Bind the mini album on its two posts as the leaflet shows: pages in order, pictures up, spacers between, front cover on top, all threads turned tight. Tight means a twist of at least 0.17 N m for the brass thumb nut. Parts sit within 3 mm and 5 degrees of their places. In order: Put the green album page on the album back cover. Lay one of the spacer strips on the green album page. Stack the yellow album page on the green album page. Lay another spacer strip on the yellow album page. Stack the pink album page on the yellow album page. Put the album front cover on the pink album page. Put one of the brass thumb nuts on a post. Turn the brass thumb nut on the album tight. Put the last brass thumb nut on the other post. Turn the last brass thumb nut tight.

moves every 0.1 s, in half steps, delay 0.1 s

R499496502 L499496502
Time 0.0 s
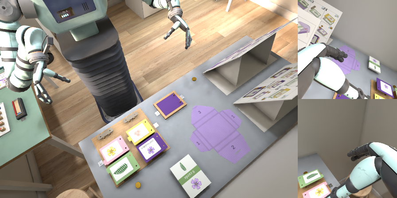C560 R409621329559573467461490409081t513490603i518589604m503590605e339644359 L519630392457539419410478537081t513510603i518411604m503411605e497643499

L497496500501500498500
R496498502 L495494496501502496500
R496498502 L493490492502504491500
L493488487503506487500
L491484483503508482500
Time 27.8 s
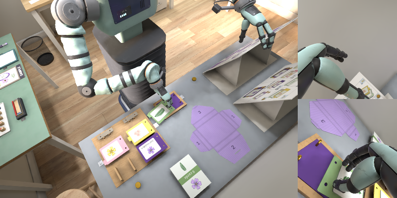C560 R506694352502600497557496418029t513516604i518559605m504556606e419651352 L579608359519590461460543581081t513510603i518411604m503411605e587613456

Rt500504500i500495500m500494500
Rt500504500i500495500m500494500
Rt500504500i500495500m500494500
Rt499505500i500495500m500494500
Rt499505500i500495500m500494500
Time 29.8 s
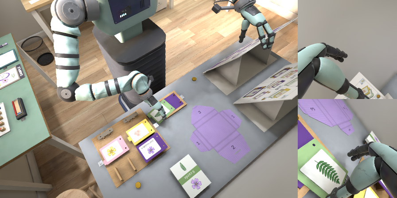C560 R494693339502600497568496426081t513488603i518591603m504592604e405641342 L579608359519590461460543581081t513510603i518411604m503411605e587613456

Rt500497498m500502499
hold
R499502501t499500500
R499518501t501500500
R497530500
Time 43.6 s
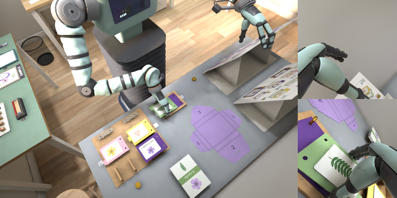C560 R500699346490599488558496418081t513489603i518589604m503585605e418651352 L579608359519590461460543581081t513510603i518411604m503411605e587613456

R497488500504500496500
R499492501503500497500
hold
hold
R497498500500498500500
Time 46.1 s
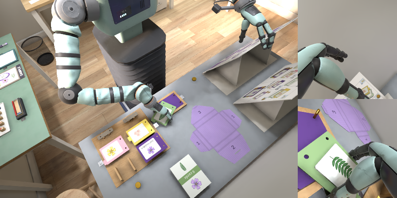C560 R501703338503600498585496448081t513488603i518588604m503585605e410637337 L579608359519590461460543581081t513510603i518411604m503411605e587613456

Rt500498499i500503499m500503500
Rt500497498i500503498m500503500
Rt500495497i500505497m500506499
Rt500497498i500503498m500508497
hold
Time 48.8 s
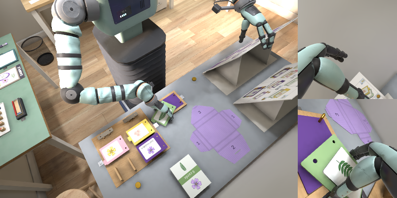C560 R502703340503600498585496448081t513489603i518591604m503586605e411638338 L579608359519590461460543581081t513510603i518411604m503411605e587613456

hold
Rt500505501
Rm500498500
hold
hold
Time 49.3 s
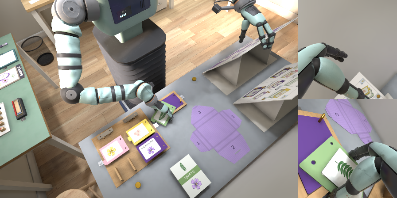C560 R502703340503600498585496448081t513489603i518589604m503585606e411638338 L579608359519590461460543581081t513510603i518411604m503411605e587613456

hold
R499496501
R499494501
R500490500
R500486500
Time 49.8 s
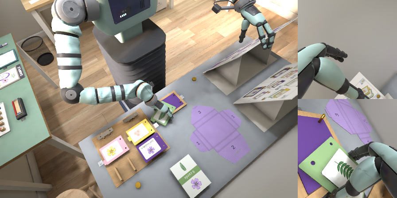C560 R502703340503600498585496448081t513489603i518589604m503585606e411638338 L579608359519590461460543581081t513510603i518411604m503411605e587613456

R499484501
R499482501
R499484501
R499488501
R499492501
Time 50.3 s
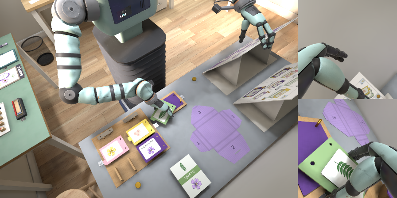C560 R502699340503600497585496448081t513489603i518589604m503584606e410637337 L579608359519590461460543581081t513510603i518411604m503411605e587613456

Rt501506502
hold
hold
R499492501500502500500
R499488501500508500500
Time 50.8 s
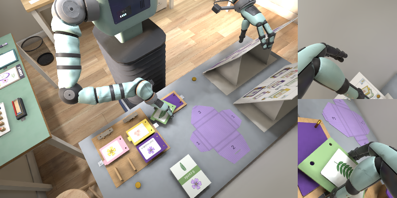C560 R502699340503600498585496448081t513489603i518589604m503585605e410637337 L579608359519590461460543581081t513510603i518411604m503411605e587613456

R500486503500512500500e506504503
R500484506500516500500e506508506
R501482513500522500500e508518514
R504484518500526500500
R505488523499526499500
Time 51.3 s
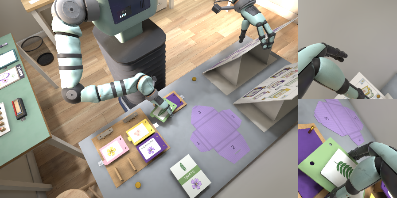C560 R502695342503600498576496435081t513489603i518589604m503585605e411639339 L579608359519590461460543581081t513510603i518411604m503411605e587613456

R508490526499526499500
R506492527500524500500
R505494523500520500500
R502496517499514501500
R501496513499510501500
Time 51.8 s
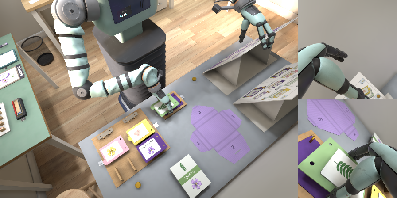C560 R504694348503600497560496420081t513489603i518589604m503585605e416648348 L579608359519590461460543581081t513510603i518411604m503411605e587613456

R501496507500506500500t499506502
hold
hold
R508500509
R519502517499502499500e527504508
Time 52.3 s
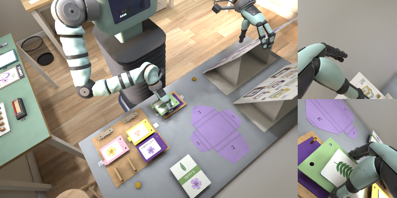C560 R505694349502600497557496418081t513489603i518589604m503585605e417650350 L579608359519590461460543581081t513510603i518411604m503411605e587613456

R526502522
R525500520
R514504512
R501508504
R497508500
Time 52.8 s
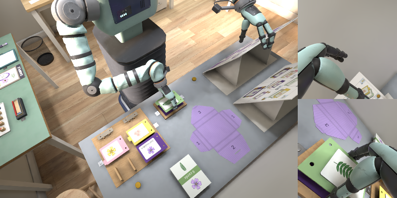C560 R511695354502600496556495417081t513489603i518589604m503585605e424652353 L579608359519590461460543581081t513510603i518411604m503411605e587613456

R497506500
R499506501
R499506501
R499508501
R497508500
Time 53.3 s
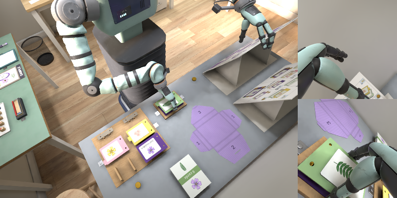C560 R510698354502600496556495417081t513489603i518589604m503585605e424652354 L579608359519590461460543581081t513510603i518411604m503411605e587613456

R497508500
R497506500
R499502501t501506502
hold
hold
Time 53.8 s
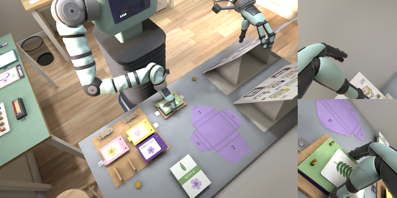C560 R510700354502600496556495417081t513489603i518589604m503585605e424652354 L579608359519590461460543581081t513510603i518411604m503411605e587613456

Rt501505501i500499500
Rt500502500m500499500
Rt500499500i500501500m500501500
Rt499499499i500502499m500502500
Rt500498500i500504499m500503500
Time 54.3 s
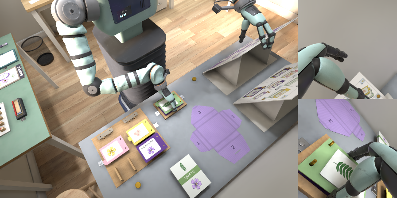C560 R510700354502600496556496417081t513487602i518588604m503585605e424652354 L579608359519590461460543581081t513510603i518411604m503411605e587613456

Rt500498499i500504498m500503500
Rt500495497i500507496m500508498
Rt500497498i500505497m500508497
Ri500503498
hold
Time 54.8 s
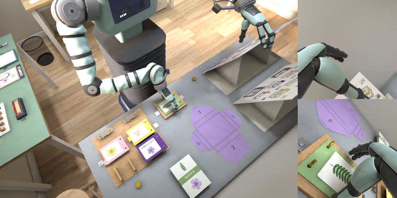C560 R510700354503600496556495417081t513484600i518595601m503593604e424652354 L579608359519590461460543581081t513510603i518411604m503411605e587613456

R497496500
R497482500
R496468501e500496494
R486458497501500499500e489494488
R472456491504500496500t500502501i500498501m500497501e471492487
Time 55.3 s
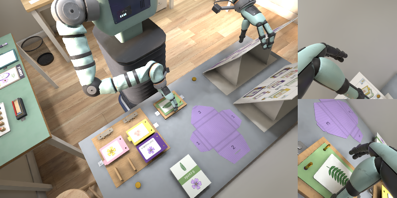C560 R510696354503600497556496417081t513484600i518595601m503595603e423652353 L579608359519590461460543581081t513510603i518411604m503411605e587613456

R452458485507500493500t500504503i500496503m500495503e444488482
R433462478507500490500t500505503e421478475
R416474472510500488500i500496502m500499500e400466471
R407486469512500486500t500506502i500495502m500497501e386452473
R405494469512498486500t500502501i500498501m500499500e385440480
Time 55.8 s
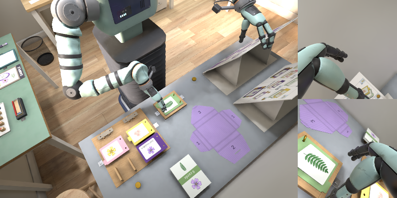C560 R494687348512599504556497417081t513488603i518590604m503591605e406647348 L579608359519590461460543581081t513510603i518411604m503411605e587613456

R405498469512498486500e387430489
R407500469512500489500t500499500e394424496
R407502469512500489500e405420502
R416506472510498488500e421424509
R427512476509498489500e440438513
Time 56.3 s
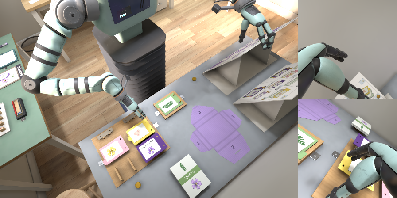C560 R469687339523596515557499418081t513490603i518589604m503590605e376627345 L579608359519590461460543581081t513510603i518411604m503411605e587613456

R444516482507500490500e460458513
R461518491506500494500
R479510495503500497500
hold
hold
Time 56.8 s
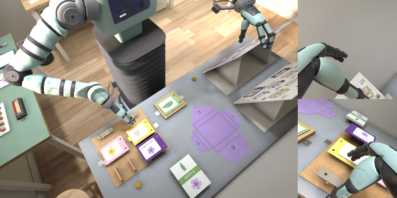C560 R458691336529594520557500418081t513489603i518589604m503590605e365617348 L579608359519590461460543581081t513510603i518411604m503411605e587613456

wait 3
R501498501
hold
hold
R500496503
hold
hold
Ri499500500m500495500
Ri498500500m500472496
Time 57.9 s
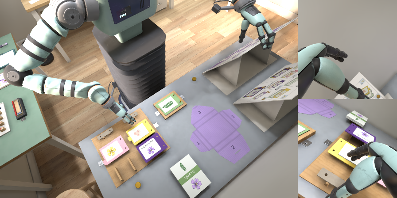C560 R458691336529594520557500418081t513489603i518589604m503590605e365617348 L579608359519590461460543581081t513510603i518411604m503411605e587613456

Ri496500500m501453478
Ri496500500m502455463
Rm501473465
Rm500491478
Rm501498493
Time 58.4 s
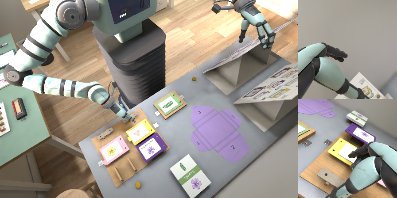C560 R458691336529594520557500418062t513489603i514589604m504538573e365617348 L579608359519590461460543581081t513510603i518411604m503411605e587613456

Rm500499495
Rt500503501i500497501m500500497
Rt500508501i500492499m500500497
R500500503t500511498i500488494
R500504503t500511494i500488490
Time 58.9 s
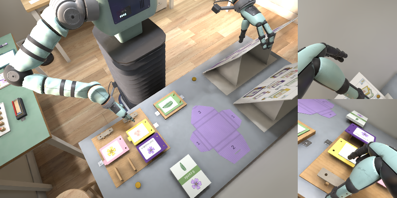C560 R458691336529594520557500418053t513494604i513582605m505537563e365617348 L579608359519590461460543581081t513510603i518411604m503411605e587613456

R500506500t500512488i500489487
R500508500t500510488i500490491
R500510503t500511491i500491495
R500510503t500501499i500501500
R499512501t500504498i500498499m500500499
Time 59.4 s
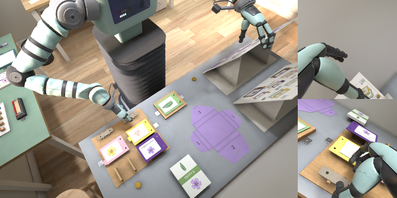C560 R458694336529594520557500418026t513512591i513564591m505537562e366619349 L579608359519590461460543581081t513510603i518411604m503411605e587613456

R499514501t500503499i500499500m500501500
R500514503i501495499m500500499
R500514503t500505499i501494499m500500498
R500512503t500501500i500499500m500500501
R500512500i500499500m500500501
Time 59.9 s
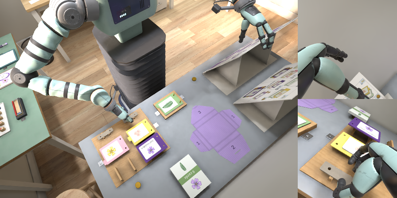C560 R458698336529594520557500418020t513516590i514561591m505537561e367623350 L579608359519590461460543581081t513510603i518411604m503411605e587613456

R500512500t500502500i500498500m500499500
R500512503t501501500i500501501m500500501
R499510501
R499508501t500499500m500500501
R499506501
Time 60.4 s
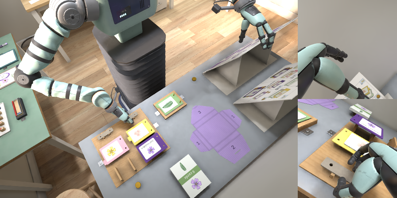C560 R458702336529594520557500418020t514517590i514562592m505537563e367625351 L579608359519590461460543581081t513510603i518411604m503411605e587613456

R499504501
R500502503
hold
hold
Rt500503500i500497500
Rt501505500i501495500
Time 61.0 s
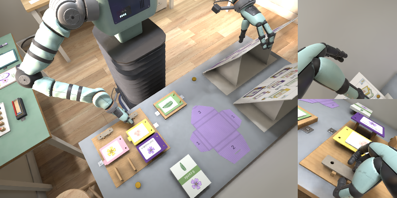C560 R458703336529594520557500418020t514516590i514562592m505536563e368626352 L579608359519590461460543581081t513510603i518411604m503411605e587613456

Ri501495500
Ri501495500
Rt500502500i500495500
Rt500502500i500495500
Rt500502500i500495500
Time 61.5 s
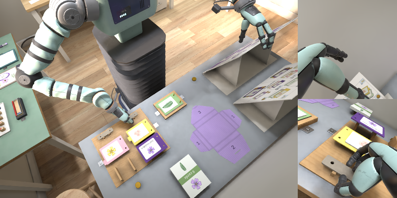C560 R458703336529594520557500418011t514522591i515555592m505536563e368626352 L579608359519590461460543581081t513510603i518411604m503411605e587613456

Rt500501500i500499500
Rt500501499i501497498m500500499
Rt500504498i501495497m500500497
Rt500506497i501493496
Rt500504498i501495498m500500497
Rt500506498i501493497m500500497
Rt500504498i501494498
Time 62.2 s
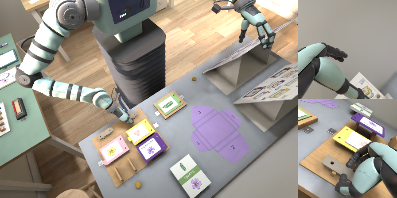C560 R458703336529594520557500418009t514523590i515553592m505536559e368626352 L579608359519590461460543581081t513510603i518411604m503411605e587613456

Rt500502499i500496499m500500497
hold
R499490501
R499484501i501495498m500501499
R499478501m500501499
R500474500500498500500t500503499m500501499
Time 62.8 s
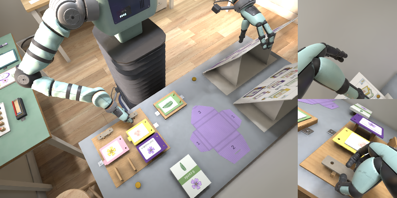C560 R458702336529594520557500418009t515523591i515553592m505537556e367625351 L579608359519590461460543581081t513510603i518411604m503411605e587613456

R501474501500496500500m500500499
R504474504500492500500t500503498
R508472503500486500500m500500499
R513468505500480500500i501494498
R520466506500474500500
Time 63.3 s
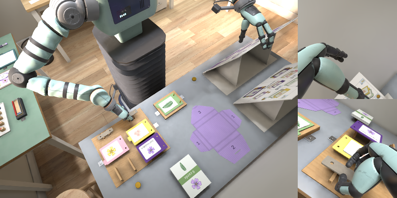C560 R459695336528594522562500422009t515523591i515553592m505537554e367620348 L579608359519590461460543581081t513510603i518411604m503411605e587613456

R525468509500470500500i501494497m500500499
R535476514501466499500t499504498i501493497
R541484517501464499500t499505498i501493496
R548492518500464500500i502492496
R550496518500464500500t500506498e571478447
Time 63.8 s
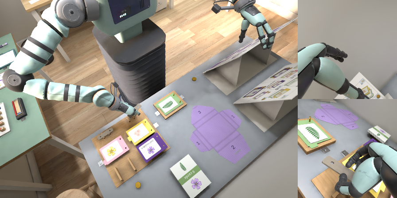C560 R467689339521594529582499443009t515524591i515553592m505537553e375612337 L579608359519590461460543581081t513510603i518411604m503411605e587613456

R552496520501464501500t500506497e579474447
R552496520501464501500i501492496e583472451
R553498521500464500500e596466453
R553498521500464500500e607458456
R550498521500464500500
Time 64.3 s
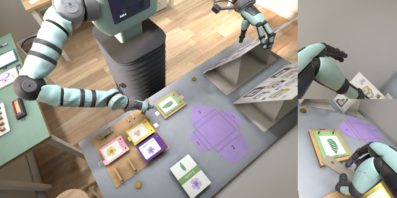C560 R481689345510594534597499474009t514524591i516553592m505537553e396606324 L579608359519590461460543581081t513510603i518411604m503411605e587613456

R550500521500464500500
R550500521500464500500
R550500518499464501500
R549502517499464501500
R549504520499464501500
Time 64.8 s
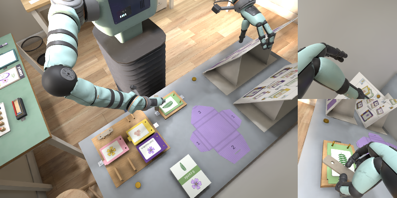C560 R495690350498593536600499508009t514524591i515553592m505537553e433590319 L579608359519590461460543581081t513510603i518411604m503411605e587613456

R550506521499464501500
R550508521499466501500e594504546
R546508520500468500500e570516541
R539508518500470500500e554522537
R534506515500474500500e540526531
